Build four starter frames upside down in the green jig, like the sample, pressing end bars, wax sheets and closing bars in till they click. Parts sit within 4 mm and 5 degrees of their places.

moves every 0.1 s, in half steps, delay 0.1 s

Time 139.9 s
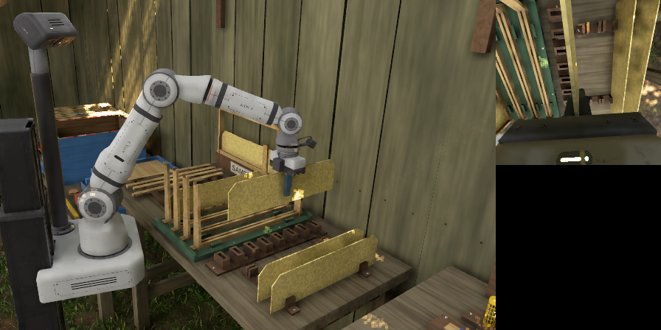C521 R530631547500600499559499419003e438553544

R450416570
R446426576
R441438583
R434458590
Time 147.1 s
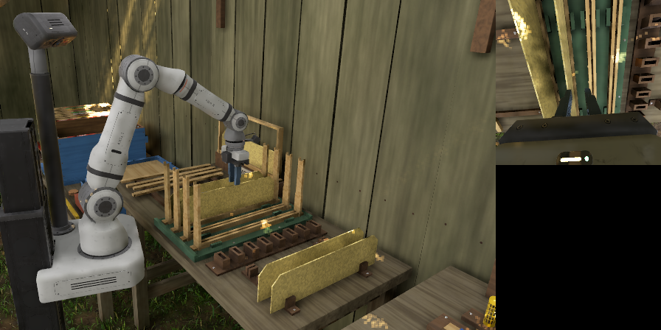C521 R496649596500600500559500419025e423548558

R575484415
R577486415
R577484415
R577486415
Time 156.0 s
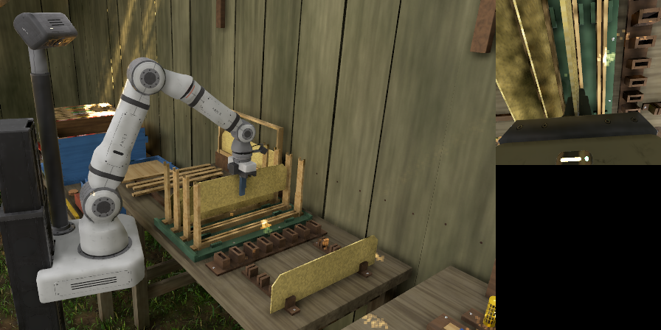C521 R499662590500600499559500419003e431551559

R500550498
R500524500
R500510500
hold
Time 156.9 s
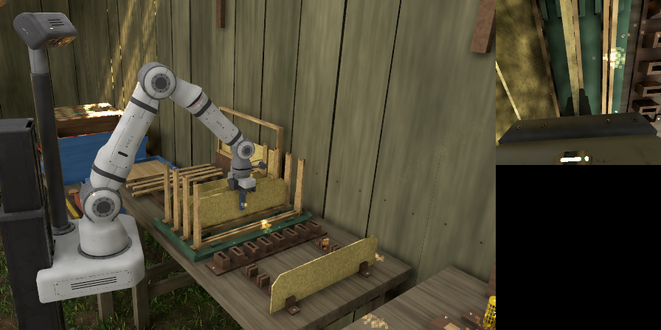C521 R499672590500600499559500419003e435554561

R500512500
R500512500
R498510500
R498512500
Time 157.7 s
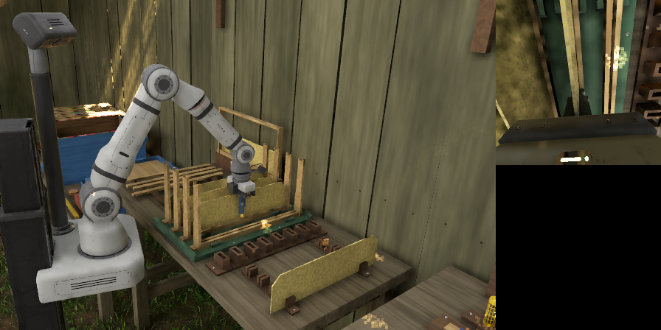C521 R499676590500600499559500419003e437555562

R500520500
R500522500
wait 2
R500514500500500500522
R500508500
R500506500
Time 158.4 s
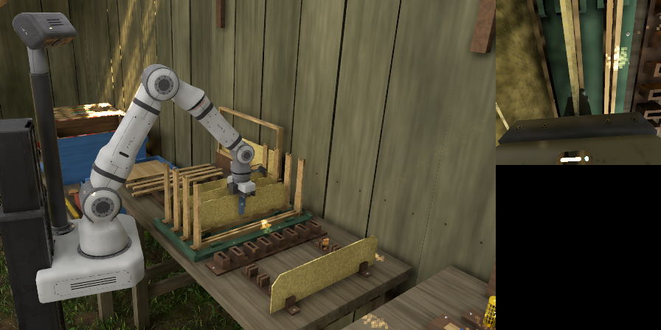C521 R499676590500600499559500419003e437555562

hold
hold
hold
hold
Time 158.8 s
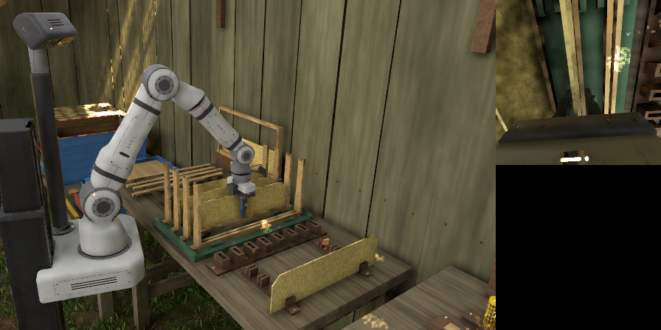C521 R499676590500600499559500419025e437555562

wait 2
R500480500
R500456500
R502424500
R502408498
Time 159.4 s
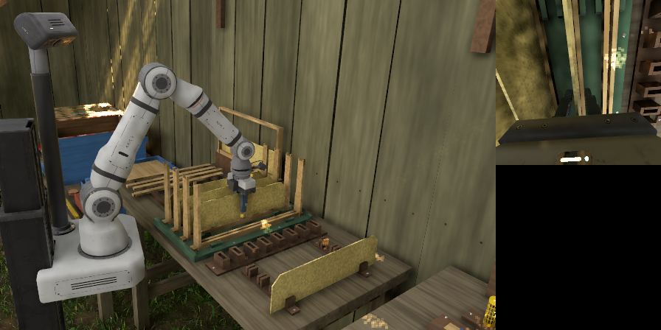C521 R499666590500600499559500419025e433553560

R507402493
R514410482
R536432462
R556456439
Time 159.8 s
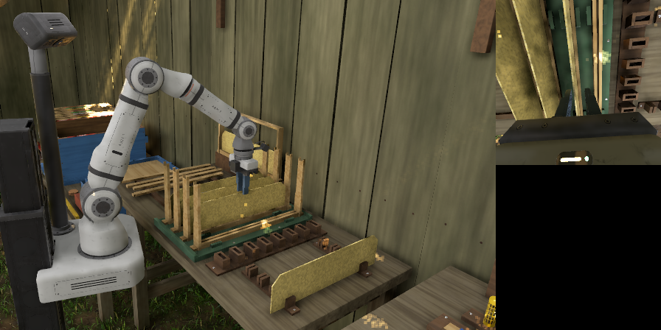C521 R502651587500600499559499419025e426549555

R568474426
R571482420
R573486419
R575486417
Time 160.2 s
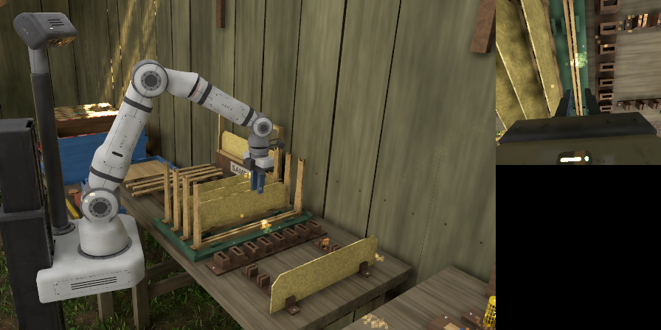C521 R516646571500600500559500419025e434551551

R575486417
R575484417
R575484419
R573484419
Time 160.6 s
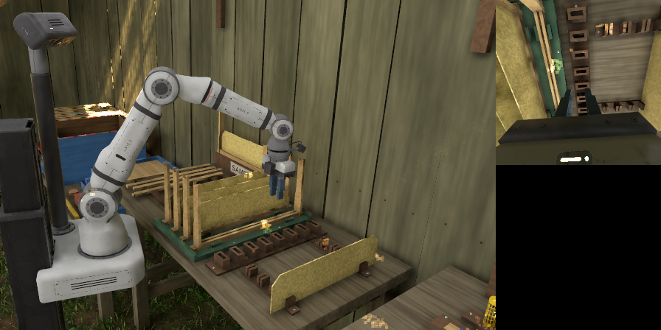C521 R531643555499600500559500419025e444556546

R572486421
R566488426
R552490442
R536492460
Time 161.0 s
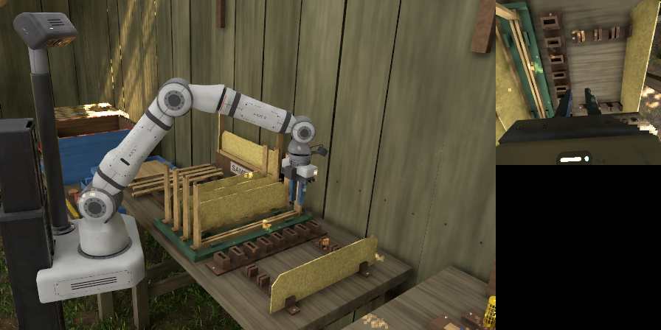C521 R544641540499600500559500419025e454563541

R518494480
R507498493
hold
R500500500
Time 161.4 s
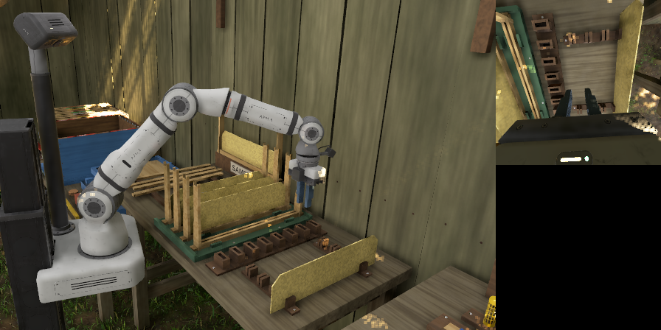C521 R547640538500600499559500419025e456565540

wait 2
R506506483
R516512462
R529522434
R537526419
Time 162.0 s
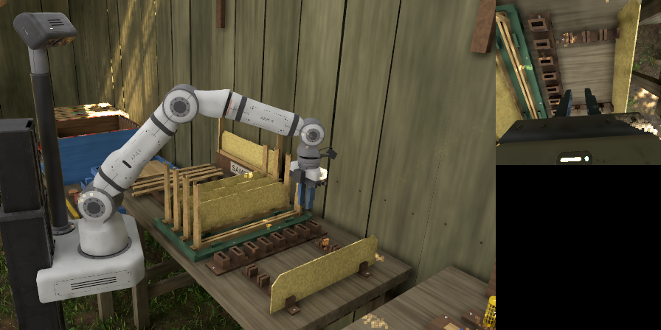C521 R549642533500600499559500419025e459567537

R540530409
R542532405
R542534405
R540536411
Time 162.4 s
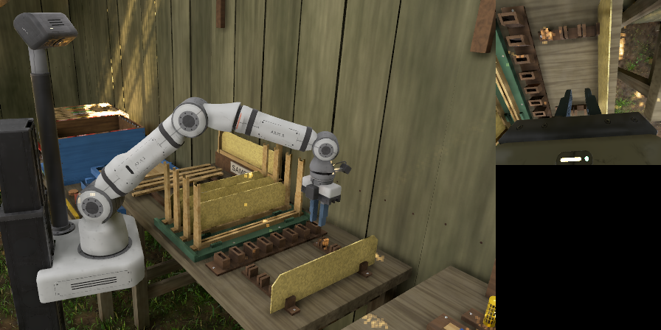C521 R557648515499600500559500419025e468578528

R532550430
R521566453
R509580477
R503584492
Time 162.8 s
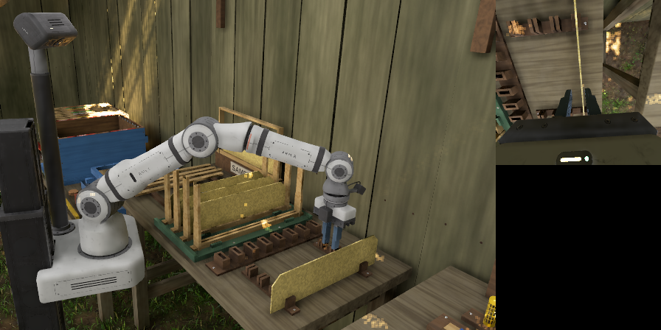C521 R563661502499600500559500419025e474587522

R500586500
R500584502
R500570500
R500550500
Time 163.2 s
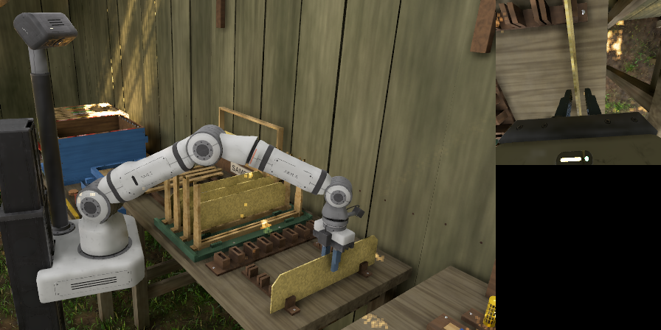C521 R563676502499600500559500419025e477592522

R500524500
R500510500
R500500500
R500498500500500500476
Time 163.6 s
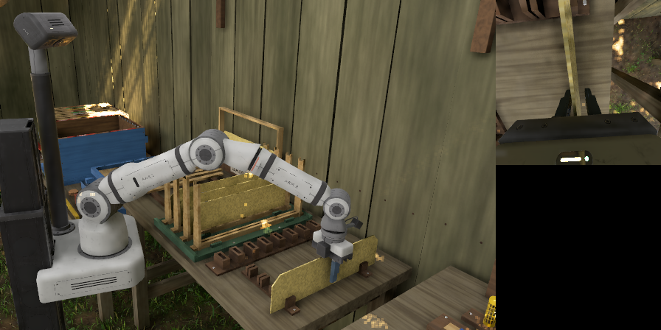C521 R563681502499600500559500419025e477593522

R500498500
hold
hold
hold
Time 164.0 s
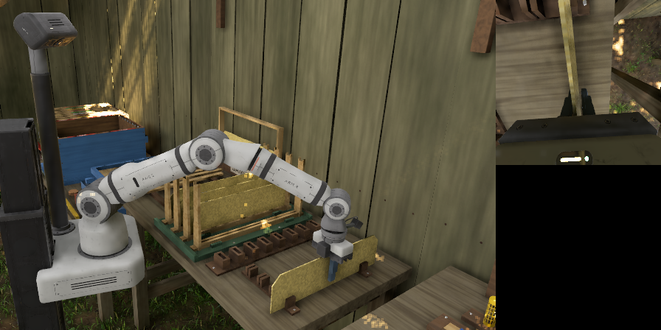C521 R563681502499600500559500419003e477593522

hold
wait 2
R500476500
R500448500
R496414504
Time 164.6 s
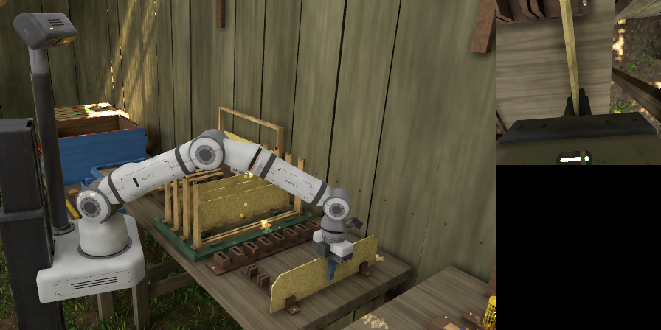C521 R563679502499600500559500419003e477591522

R489398511
R476396533
R462404553
R449416568500500500500
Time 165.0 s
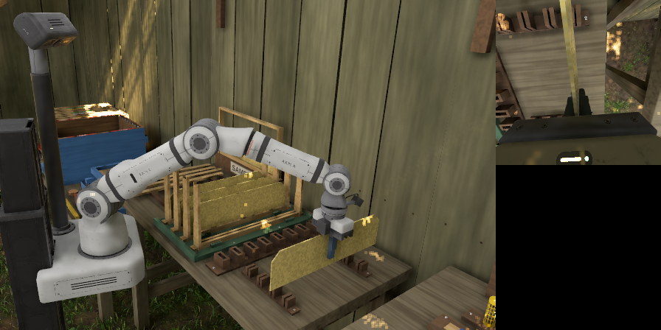C521 R560659506500600499559500419003e470580526

R444426577
R441432581
R441434583
R441434581
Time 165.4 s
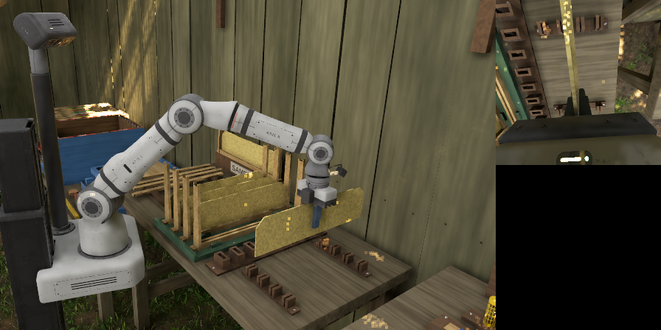C521 R547643523500600499559499419003e457566534

R441432581
R441432581
R441432581
R441434581
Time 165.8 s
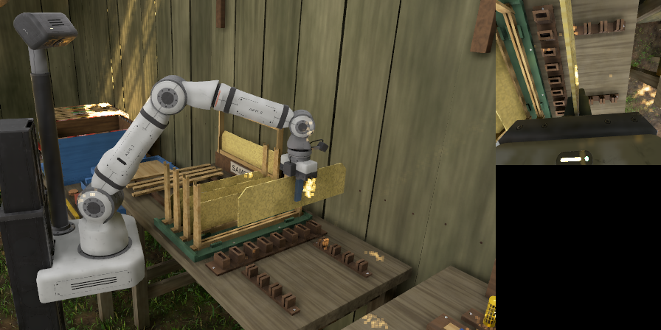C521 R537631538500600499559499419003e444556541

R441434581
R441434581
R439438583
R437446586
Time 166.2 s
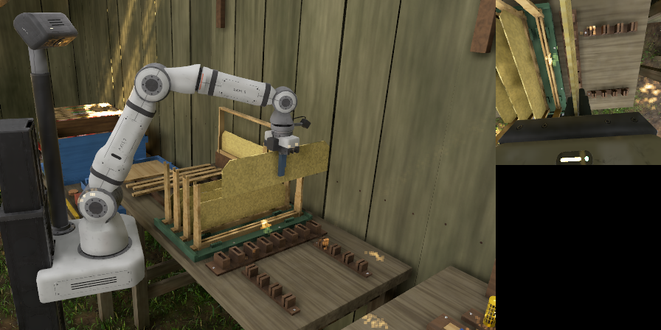C521 R525618554500600499559499419003e432550546

R435460588
R437484586
R444510577
R463530550
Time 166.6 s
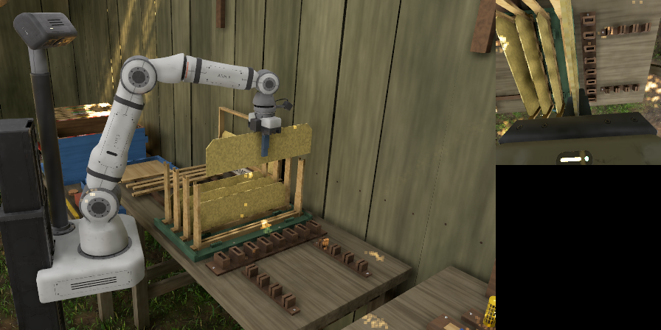C521 R512612571500600499559499419003e422547549

R483536526
R495526509
R498512502
hold
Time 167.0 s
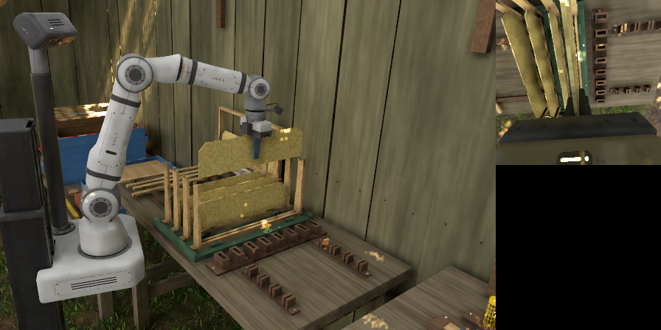C521 R509618576500600499559499419003e421547550

hold
hold
R500500500
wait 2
R500516500
R500532500
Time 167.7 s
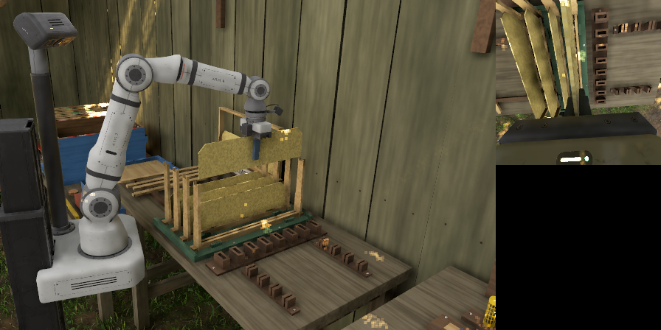C521 R509618576500600499559499419003e421547550

R500546500
R502548500
R500562498
R500576498
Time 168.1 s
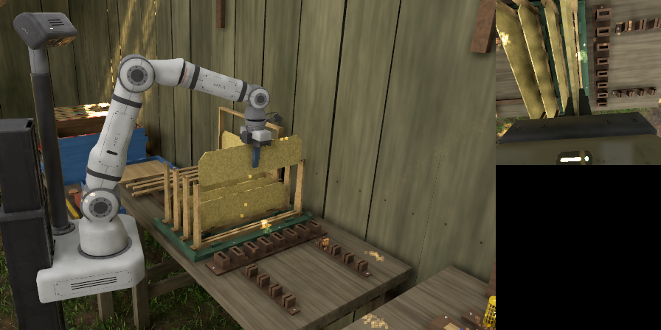C521 R509629576500600499559499419003e423547550

R500592500
R500600500
R500606500
R500608500500500500500
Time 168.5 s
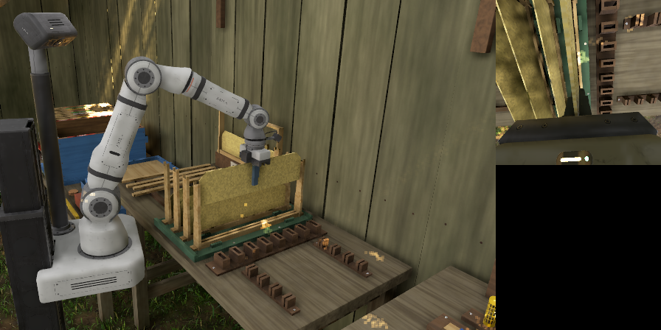C521 R509646576500600499559499419003e429550552

R500604500
R500596500
R500574500
R500550500
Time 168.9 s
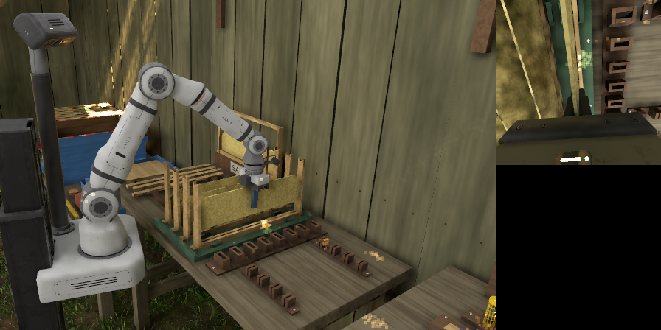C521 R509668576499600499559500419003e438554555

R500524500
hold
R500500500
hold
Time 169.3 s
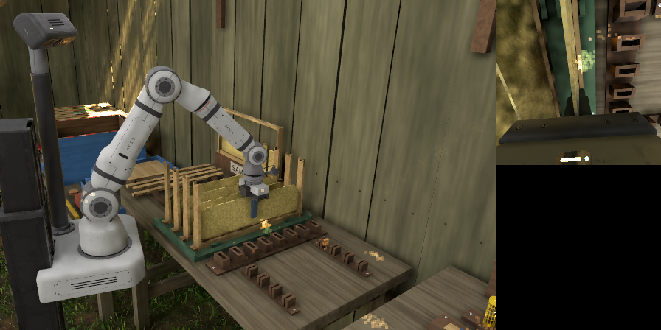C521 R509672576500600499559500419003e440555555

R500500500
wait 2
R500500500
R498504500
R498508500
R500512500
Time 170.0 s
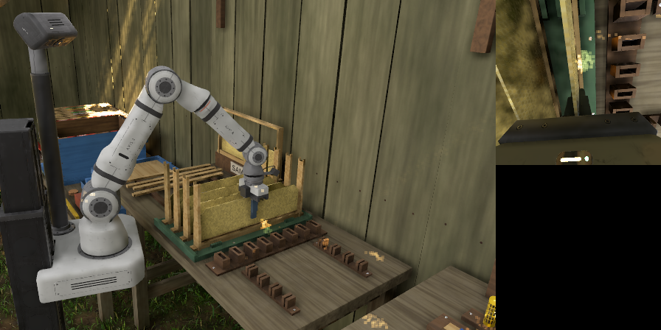C521 R509673576500600499559500419003e440555556

R500512500
R500512500
R500512500
R500512500
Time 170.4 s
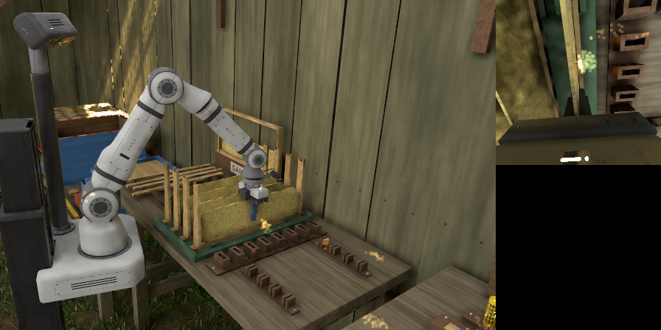C521 R509675576500600499559500419003e442556556

R500514500
R500518500
R500520500
R500522500
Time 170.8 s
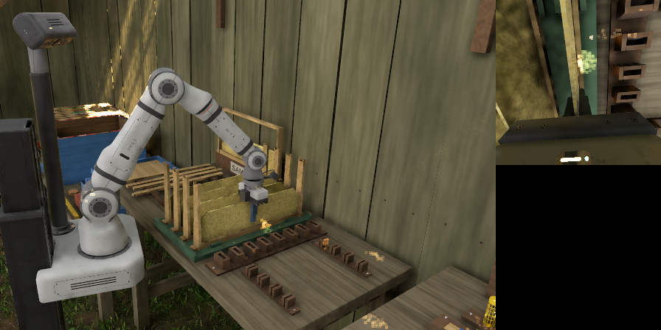C521 R509676576500600499559500419003e442557556

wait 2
R500516500500500500522
R500508500
hold
R502502500
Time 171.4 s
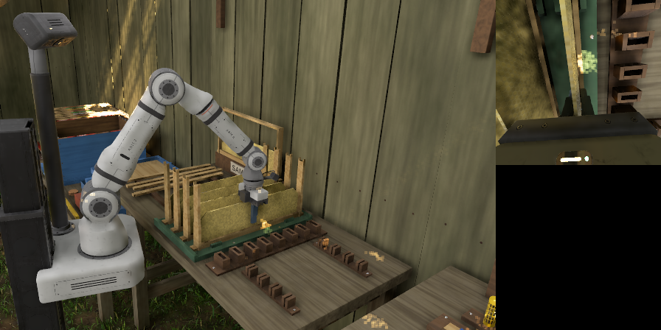C521 R509676576500600499559500419018e442557556

hold
hold
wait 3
R500480500
R500452500
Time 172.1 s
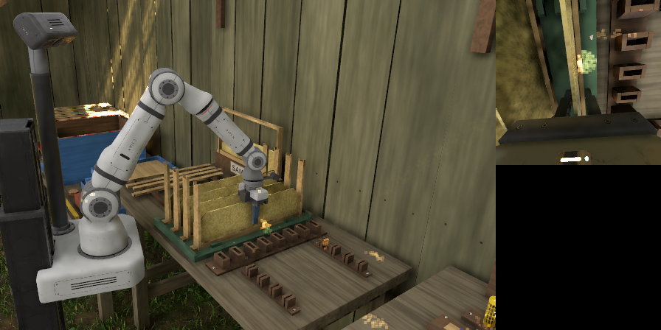C521 R509676576500600499559500419025e442556556

R500416500
R498396502500500500511
R491398513
R481416530
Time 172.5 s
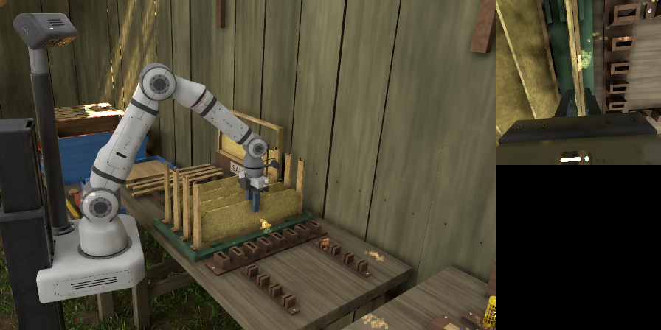C521 R509659576500600499559499419028e432551554

R464448558
R451476582
R441494597
R437500602
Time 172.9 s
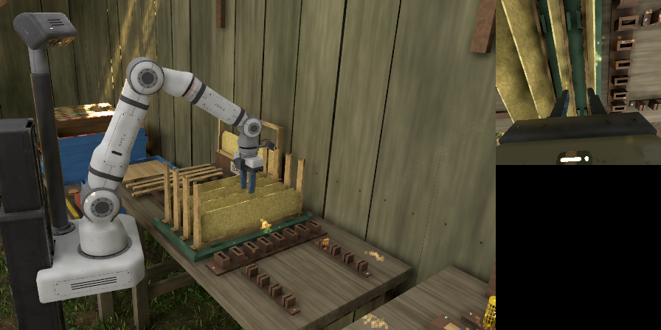C521 R502650589500600499559499419036e425549557

R437502604
R437502604502498502500
R437502604
R437500602
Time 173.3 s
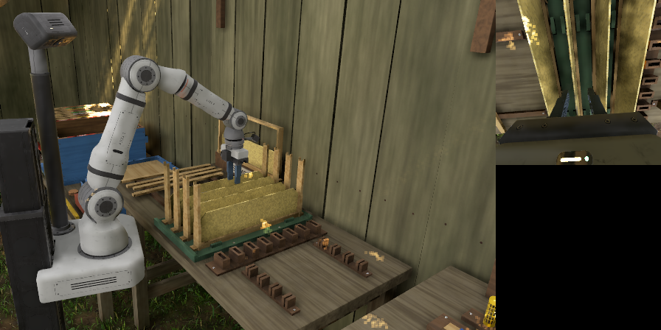C521 R489650609500600499560499420036e422549563

R437500604
R437500604500498500500
R437502604
R437502602
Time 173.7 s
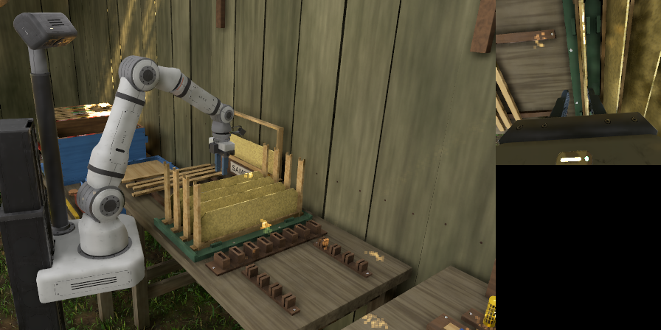C521 R476650630500600499560499420036e419551571

R437500602
R437500604
R437502604
R437502602502498500500
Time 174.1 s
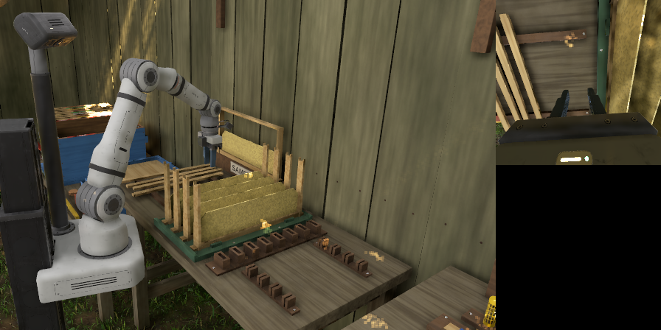C521 R464651651500600499560499420036e417554582

R437502602
R437500602
R439500601
R442500595
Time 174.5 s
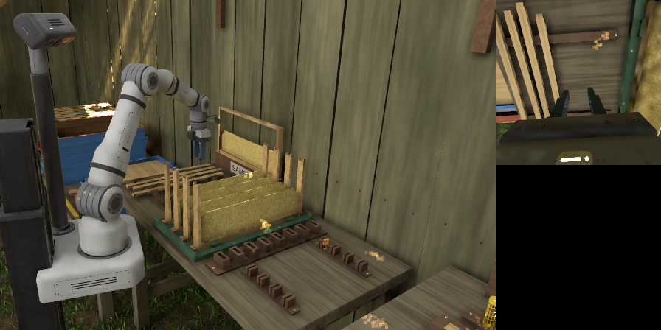C521 R451651671501600499561499421036e415560594

R454500574
R470502552
R485500526
R493500511
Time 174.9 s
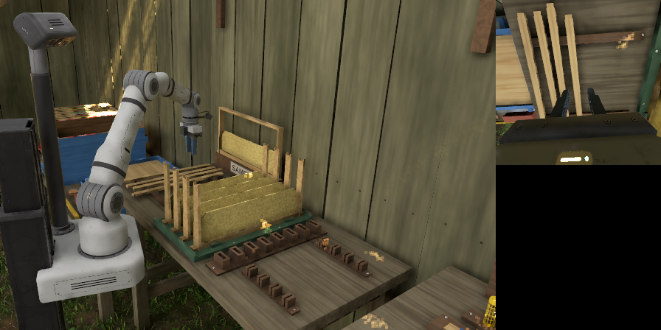C521 R443651685501600499561499421036e413565602

hold
hold
R500500500500498500500
hold
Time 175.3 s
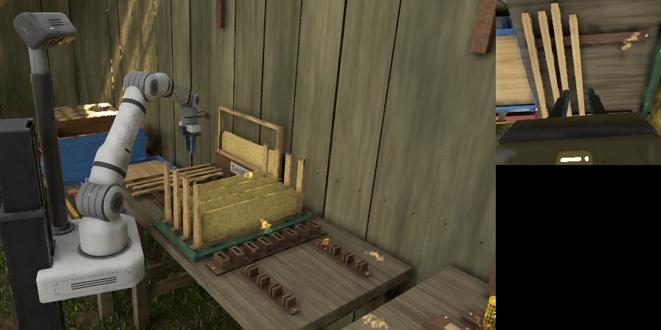C521 R443651686501600499561499421036e413565602

hold
hold
R493520493
R484542486
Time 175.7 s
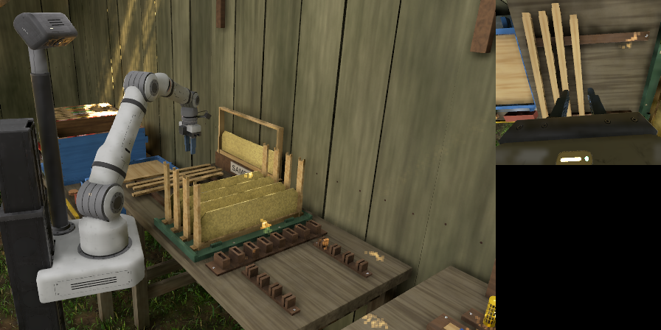C521 R442652685501600500562499421036e413565602

R471570477
R465584474
R462594470
R467594474
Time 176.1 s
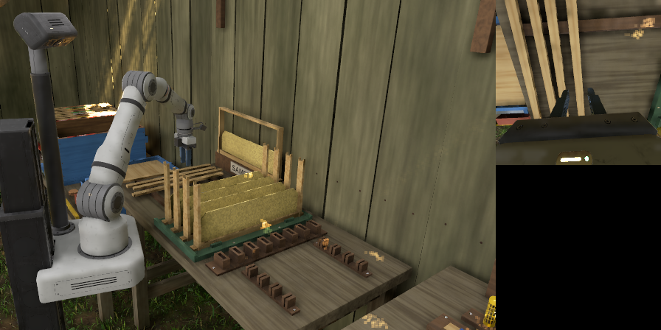C521 R435670680501600499562499421036e411565603

R476586481
R487574489
R494560497
R498548498
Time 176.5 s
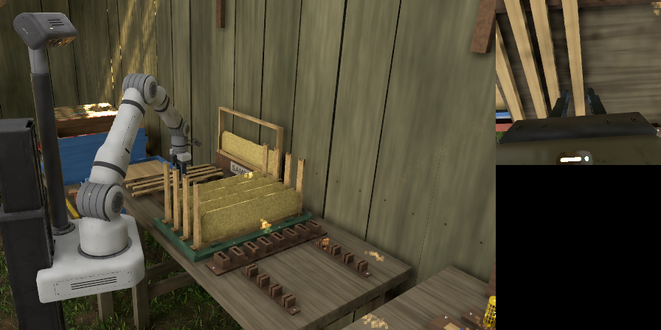C521 R433685678501600499562499421036e411569607

R500528500
hold
R500500500
R500498500500500500465
hold
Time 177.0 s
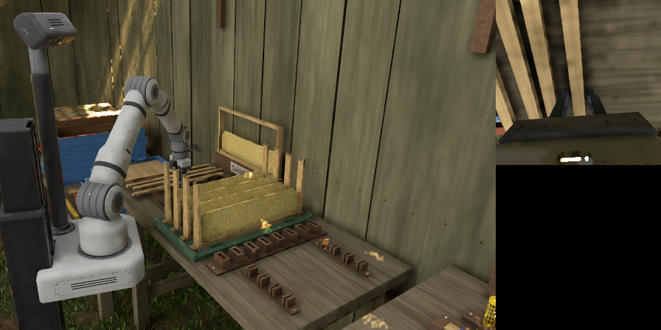C521 R433687678501600499562499421036e412571608

hold
R500500500
hold
hold
hold
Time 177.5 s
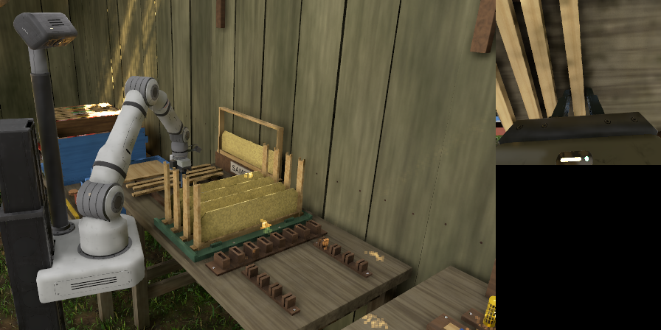C521 R433687678501600499562499421023e412571608

hold
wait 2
R500476500
R500448500
R503414494
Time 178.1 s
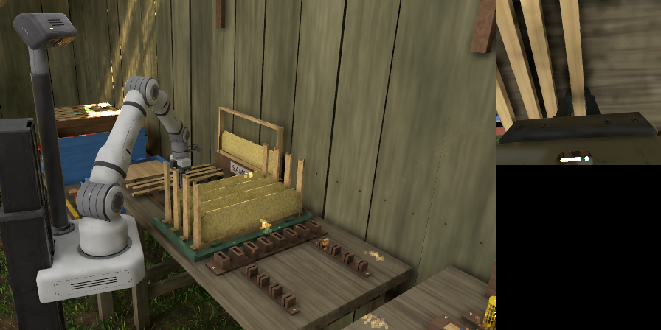C521 R433683678501600499562499421022e411569606

R510396485
R525392469
R537398454
R548408440500502500500
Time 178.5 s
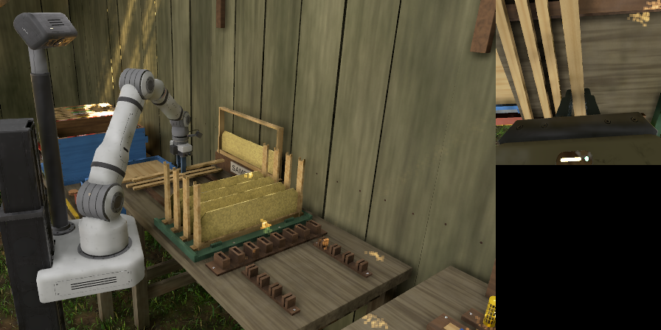C521 R436665674501600500562499421022e410560595

R553412436
R555416431
R557416431498502500500
R557416431
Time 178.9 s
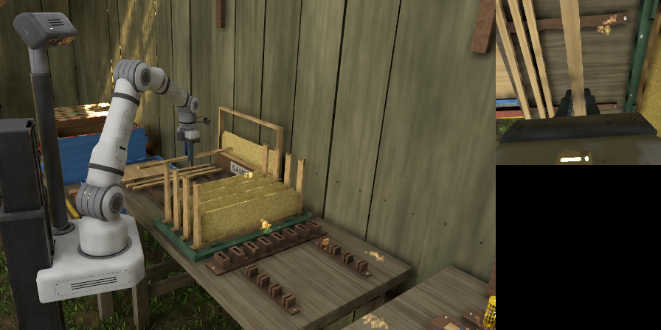C521 R446647661501600500561500421022e411552581

R557416431
R555416431500502500500
R555416431
R558424427
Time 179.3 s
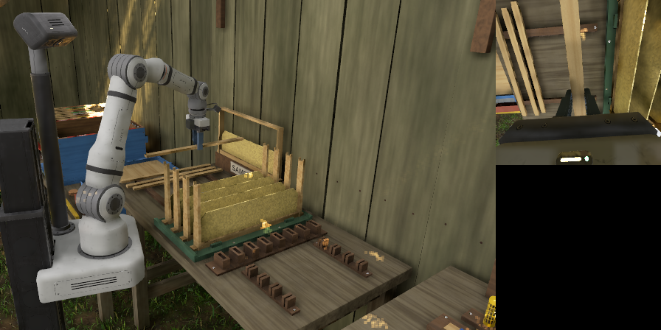C521 R459628645500600500560500420022e410548569

R563434420498502498500
R567452414
R570466410
R572484405
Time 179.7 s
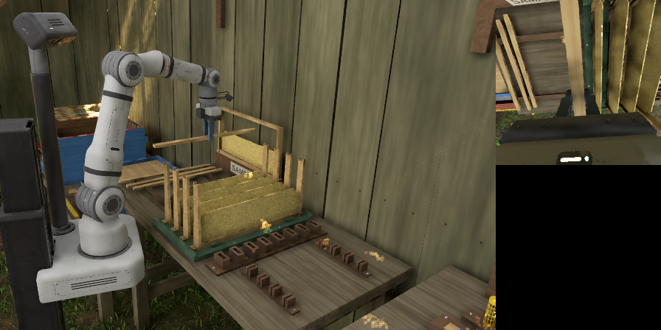C521 R470618630500600500559499419022e410545560

R574494403
R573502401
R573502401
R571502401
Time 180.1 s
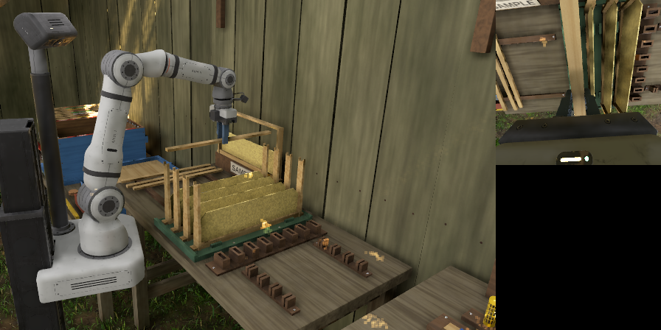C521 R485617611500600500559500419022e412545555

R572500403
R574502403
R574502403
R568506408500500498500
